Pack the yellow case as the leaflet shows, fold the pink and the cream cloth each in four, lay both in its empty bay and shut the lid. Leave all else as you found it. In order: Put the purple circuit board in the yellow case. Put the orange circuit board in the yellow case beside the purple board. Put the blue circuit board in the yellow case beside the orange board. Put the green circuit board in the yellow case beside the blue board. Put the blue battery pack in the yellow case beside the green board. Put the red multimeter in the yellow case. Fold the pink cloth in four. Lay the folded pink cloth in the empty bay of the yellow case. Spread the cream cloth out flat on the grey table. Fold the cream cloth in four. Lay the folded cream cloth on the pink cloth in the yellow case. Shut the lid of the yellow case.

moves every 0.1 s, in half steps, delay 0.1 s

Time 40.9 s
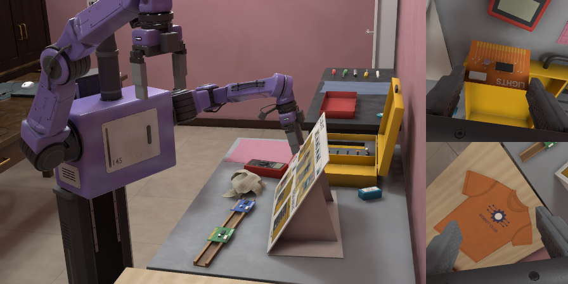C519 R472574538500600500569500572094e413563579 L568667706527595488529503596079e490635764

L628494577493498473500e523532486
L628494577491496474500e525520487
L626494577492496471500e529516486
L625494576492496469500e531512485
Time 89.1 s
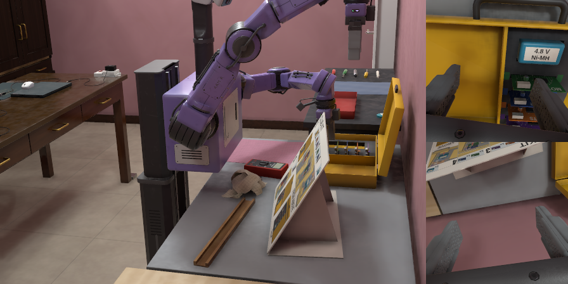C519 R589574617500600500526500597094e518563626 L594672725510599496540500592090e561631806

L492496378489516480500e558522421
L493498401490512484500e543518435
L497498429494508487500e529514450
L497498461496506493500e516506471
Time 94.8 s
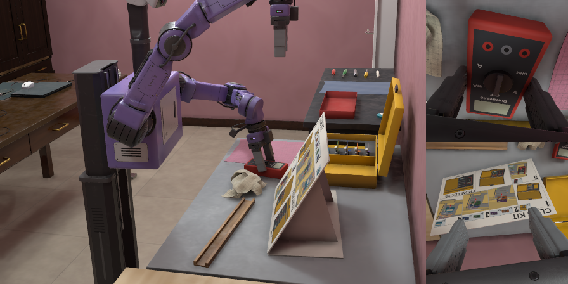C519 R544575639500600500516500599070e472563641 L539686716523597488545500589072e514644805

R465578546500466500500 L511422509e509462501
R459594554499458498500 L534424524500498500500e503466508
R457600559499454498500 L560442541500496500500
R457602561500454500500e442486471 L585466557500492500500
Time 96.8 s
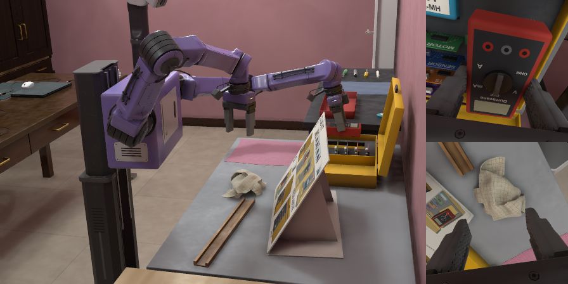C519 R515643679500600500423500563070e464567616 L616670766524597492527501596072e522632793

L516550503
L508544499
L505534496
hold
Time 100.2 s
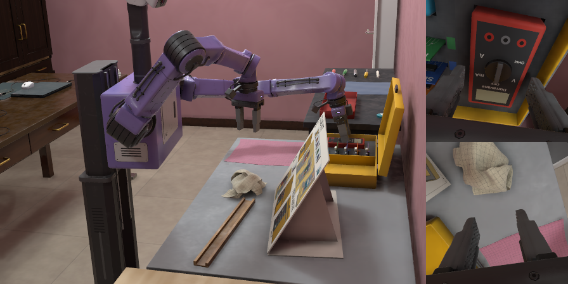C519 R523648702500600500413500550048e479569633 L619681767525596493527500596079e524635789

R519512557499488498500 L497484499
R519512555501488497500 L498484501
R521512554501488497500e528524543 L500484500
R521512554502488499500 L500484500
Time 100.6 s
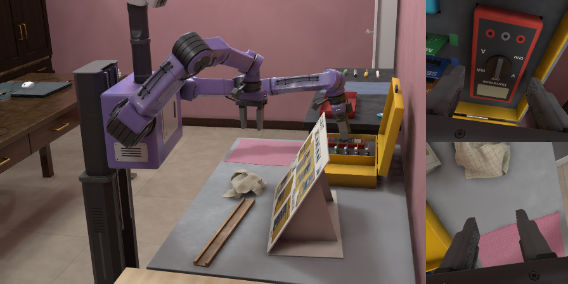C519 R527650711500600500410500543048e483572642 L619678767525597493526500596079e524634789

R521512556500488500500 L499484498e504500494
R519512557500488500500 L500486500
R518512557500488500500 L500486500
R519512557502490499500 L500484500
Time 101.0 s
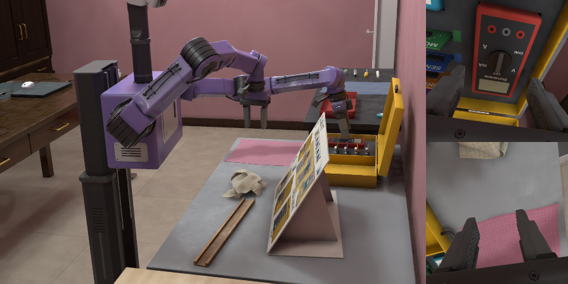C519 R531652721500600499407500537048e488577651 L619676767525597493527500596079e524633789

R519512555502488499500 L500482500
R519512555502488499500 L500484500
R518510553500488500500 L498484501
R515508544499492498500e513534538 L492484503501504502500
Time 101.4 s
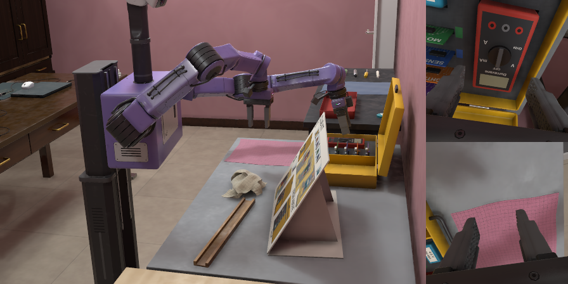C519 R534655731499600500405500530048e491582660 L619673767525597493527500596079e524632788

R510506530499494498500e512530523 L486484507503510501469
R506504517 L475484513503518501500
L463484517505524502500
L452484525506532504500
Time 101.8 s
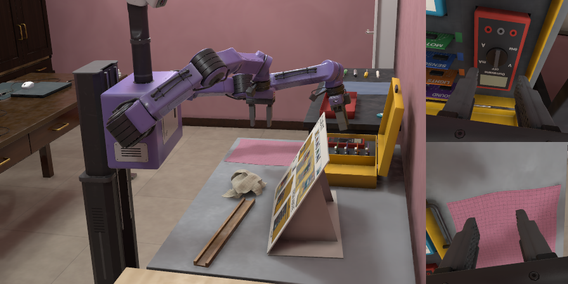C519 R536656736500600499404500527048e493587665 L616670768524597493533499594048e523632791

L443486530506540504500
L438486534506544504500
L434484535506546506500
L431484534508546506500
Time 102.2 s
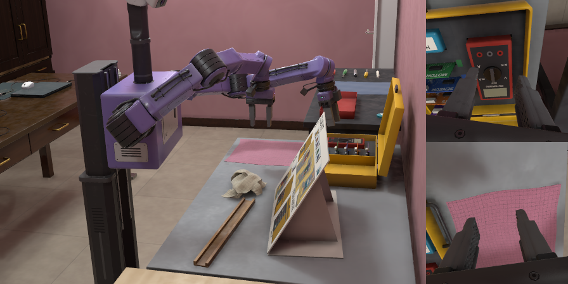C519 R536656736500600500404500527048e493587665 L607667773521597491554496584048e519633802

L431486534508546506500
L432486536508546506500
L432486536506546506500
L432486536506546506500
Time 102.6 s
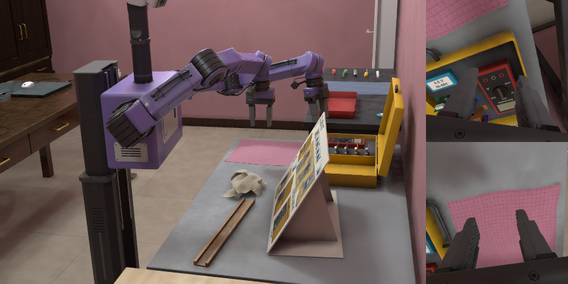C519 R536656736500600500404500527048e493587665 L595665780516598491575494566048e512632812

L432486536506546506500
L432486536508546506500
L432484536508546506500e460496537
L432484536506546506500
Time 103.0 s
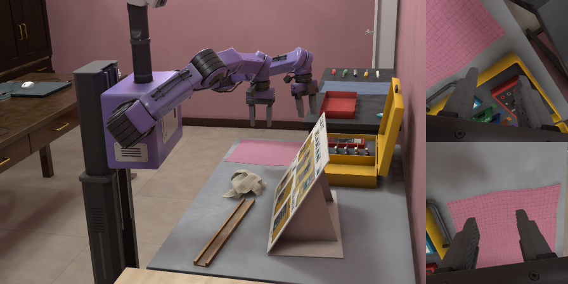C519 R536656736500600500404500527048e493587665 L584662786511599492590494543048e504631821

L433484538506548506500
L433486538506548506500e455480535
L433484538508546506500e454480533
L434484535508546506500e452480531
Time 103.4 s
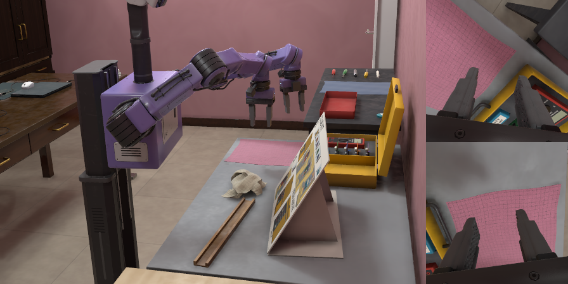C519 R536656736500600500404500527048e493587665 L572660793506600494599495516048e496629827

L434484535508546506500
L435484537506546506500
L436486537506544506500
L449488530506536504500
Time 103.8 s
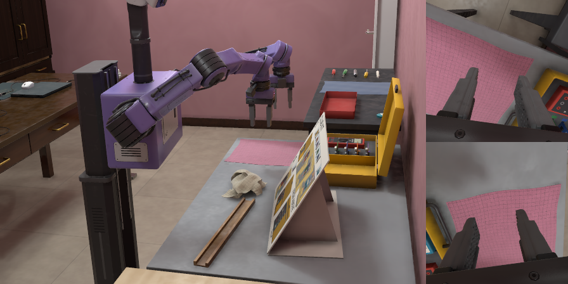C519 R536656736500600500404500527048e493587665 L561657799502600498599498489048e487626833

L463492521503526503500
L479494512503514503500
hold
hold
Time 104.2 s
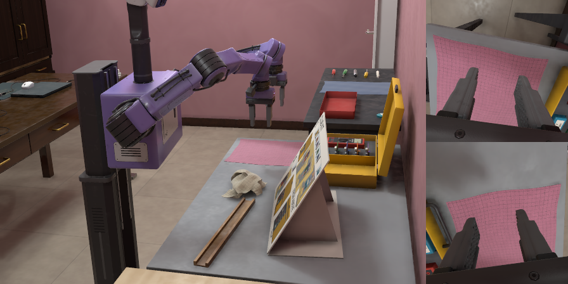C519 R536656736500600500404500527048e493587665 L554655803500600500597500474048e481624836

hold
R501514504 L499514496
R501530508e511522502 L497532492
R500560517e523546505 L495562485500502500500
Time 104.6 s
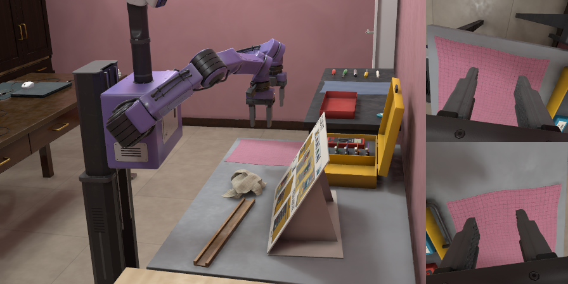C519 R536657736500600500404500527048e493588666 L554657802500600500596500474048e481624836

R501584523500502500500e530566509 L493586479
R501606527e532584514 L491604474
R502612529500504500500e531598517 L489612474497502499500
R499608528e525598517 L490608476
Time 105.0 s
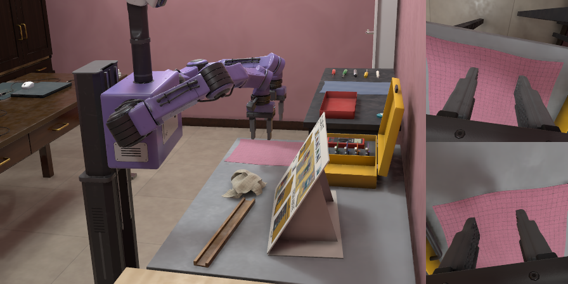C519 R536672740500600499404500527048e497598667 L553672799500600501596501473048e479625836

R499598522502502499500e520594510 L492598482499502498500
R498582513e514578504 L494580487500502500500
R500564506e510566499 L497564492
R501544502e505544496 L499542498
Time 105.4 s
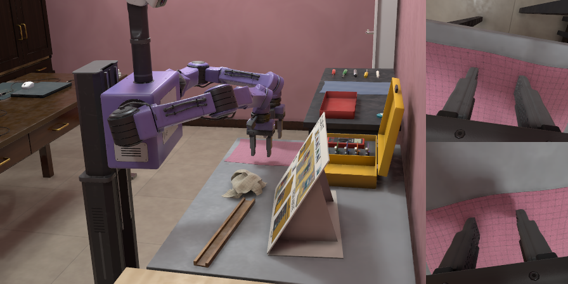C519 R536688744499600500404500528048e501614670 L552688796500600500596500472048e478627837

R500528500 L500528500
hold
hold
hold
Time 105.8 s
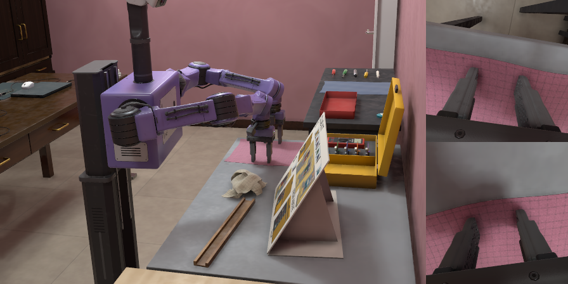C519 R536693744500600500404500528048e502620669 L552693796500600500596500472048e479628836

R500502500500500500490 L500502500500500500490
R500502500500500500490 L498502501500500500490
R500500500500500500490 L498502501500500500490
R500500500500500500490 L500502500500500500490
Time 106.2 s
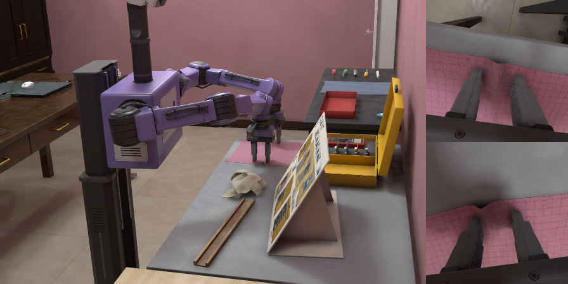C519 R536693744500600500404500528029e502620669 L552693796500600500596500472037e479628836

R502502499500500500490 L500502500500500500490
R502502499500500500490 L500502500500500500490
R500502500500500500490 L500502500500500500490
R500500500500500500491 L500502500501500502491
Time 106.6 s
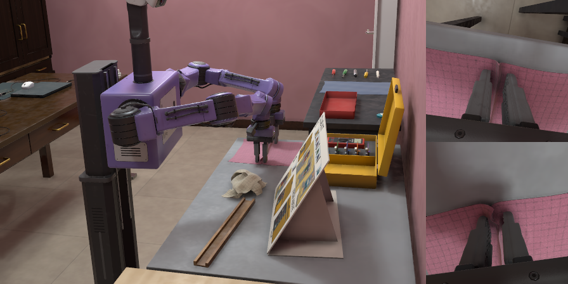C519 R536693744500600500404500528018e502620669 L552693796501600500596499472017e479627836

R500500500500500500491 L500502500501500502492
hold
R500502500500500500495 L500502500500500500495
hold
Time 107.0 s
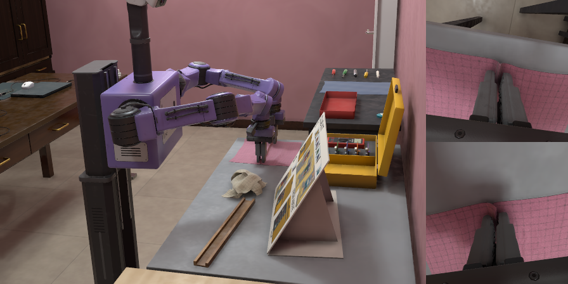C519 R536693744500600500404500528003e502620669 L552693796500600500596500472003e479628836

hold
hold
R502490499 L500492500
R506478498 L502478499500498500490
R511456494499498498500 L508456497499498498500
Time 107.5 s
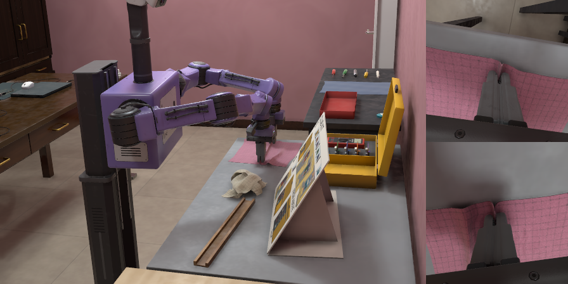C519 R536692744500600500404500528003e502620669 L552692796500600500596500472003e479628836

R518436490499496496500 L513436494499496496500
R528424482496496489500 L523422486496498489500
R540418474494498481500e496452482 L534418476495498480500
R547418465493500473500e499450477 L543418466493500473500
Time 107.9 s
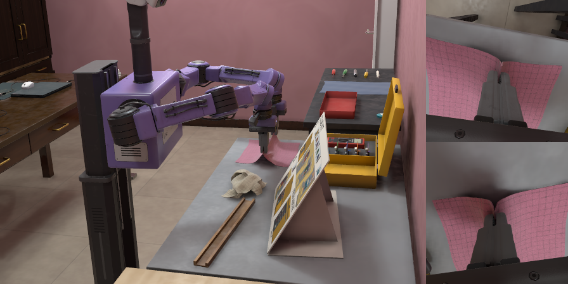C519 R540681742504600499404504527003e502614668 L554681794504600499596496473003e479626836

R552418461492500469500 L552420461492500469500
R553418458491500467500 L553420458491500467500
R552424459491500467500 L552422461491500467500
R540438467491500474500 L542436469493500473500
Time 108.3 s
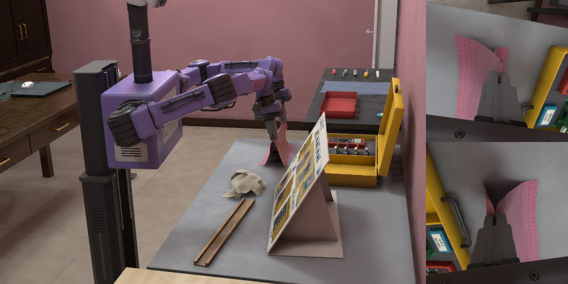C519 R549667735522597494406523526003e501605664 L563667787522597494594477474003e481626836

R530454477494500481500 L530454477495500480500
R517474488496500489500e497490492 L517474488498500488500
hold
hold
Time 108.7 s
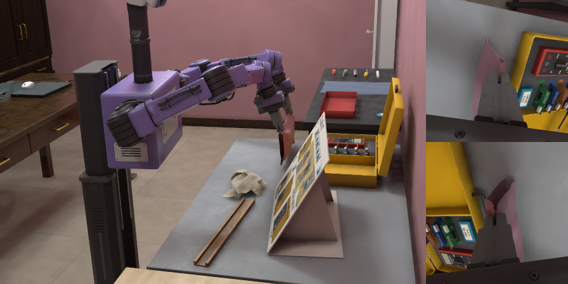C519 R554660732533594491409534525003e499599662 L568660784533594491591466475003e482625835

hold
L500500500
R499500498
hold
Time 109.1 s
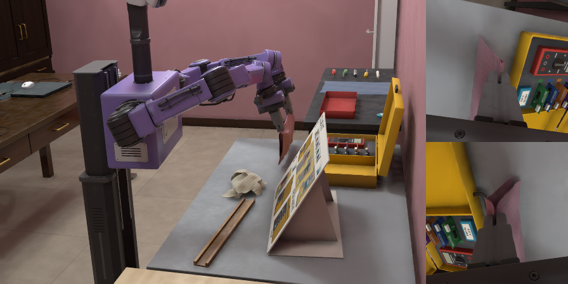C519 R554659732533594491409534525003e500599661 L568660784533594491590466475003e482625835

hold
hold
hold
hold
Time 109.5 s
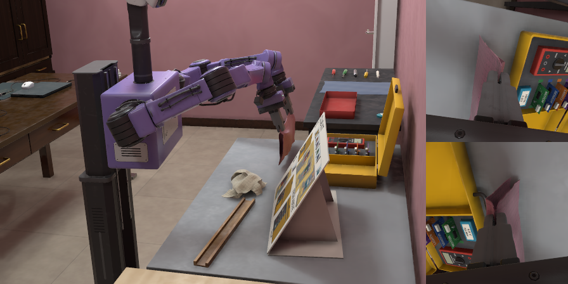C519 R554660732533594491409534525003e500599661 L568660784533594491591466475003e482625835

hold
hold
R490508501 L490508501499500498500
R480518505499500496500 L480518505499500496500
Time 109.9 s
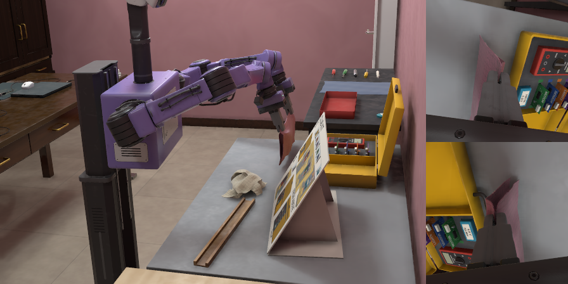C519 R554660732533594491409534525003e500599661 L568660784533594491590466475003e482625835

R463534509498500494500 L463534510498500494500
R450548513497500492500 L450546513497500492500
R439556514497500492500 L440556516497500492500
R438560515497500492500e498502513 L436560516497500492500e417466516
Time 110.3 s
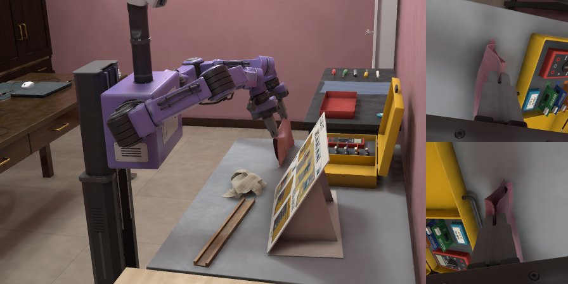C519 R548666733536593490411538524003e499598661 L562666785536593490589462475003e475624838

R438560515e499506515 L438558515
R438560515e500510519 L438558515
R439558514e497508522 L440558516
R442558516e498512524 L442558516
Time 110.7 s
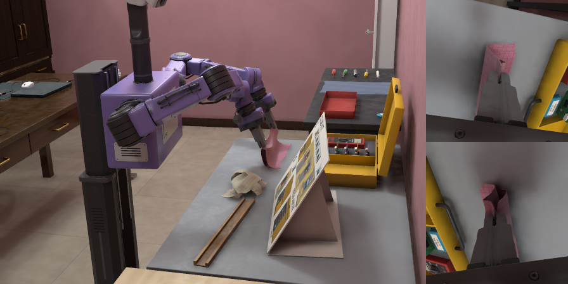C519 R537676736539591489412540524003e499599664 L551676788539591489588459476003e461618840

R441558514e500520523 L442558516
R446554514e508536516 L444554515
R453546512500500500500e510540509 L455544511
R467532507500500500522e508532506 L467532507500500500521
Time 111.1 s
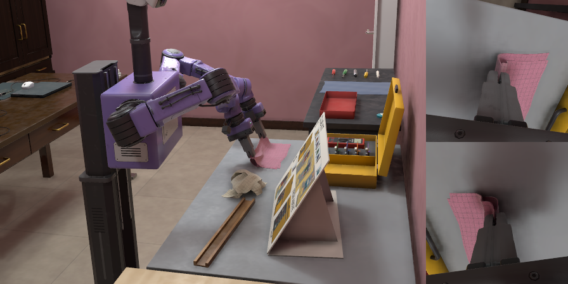C519 R527686739539591489412540524003e499602668 L541686791539591489588459476003e452614840

Re505520502
hold
R498502501 L498502501
R498500501 L498500501
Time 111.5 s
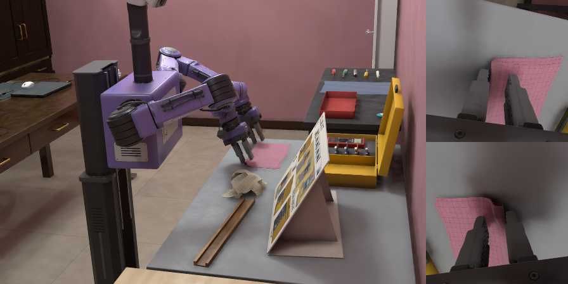C519 R524689740539591489412540524025e500606668 L538689792539591489588459476024e449612839

R498492501502500506500 L498492501502500506500
R494482502504500511500 L496482501505500513500
R493466498507500521500 L492468503508500523500
R490454489510500528540 L490458501508504529522
